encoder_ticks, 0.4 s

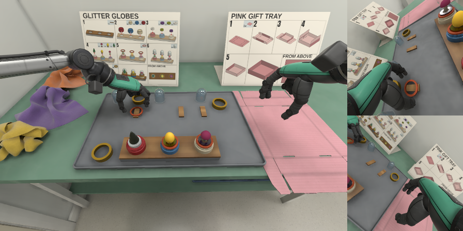R joints 144 87 -118 133 -100 69 -142, 452 -260 165, 0 1 -100, 98 19 0, 61, tips 15 9 124, 24 85 125, 6 85 126, -10 40 66, -21 39 59. L joints 113 50 -111 94 116 -43 -33, 570 141 44, 0 0 -100, -44 90 0, 65, tips 15 -7 124, 24 -87 125, 6 -87 126, -10 -41 65, -21 -39 59. Torso joints 175. Base. Head 0 35. Camera 180 0 417, 68 0 -74, 0 -100 0
3692,3038,708,3566,905,2833,438,61,15,9,124,24,85,125,6,85,126,-10,40,66,-21,39,59,3333,2622,780,3113,3362,1554,1671,65,15,-7,124,24,-87,125,6,-87,126,-10,-41,65,-21,-39,59,175,0,0,2048,2047,2447

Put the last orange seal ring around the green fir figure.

3691,3038,707,3566,905,2832,438,61,15,9,124,24,84,125,6,85,126,-10,40,65,-21,39,59,3314,2615,766,3100,3378,1580,1641,65,15,-7,124,24,-88,125,6,-87,126,-10,-41,66,-21,-39,59,175,0,0,2048,2045,2448
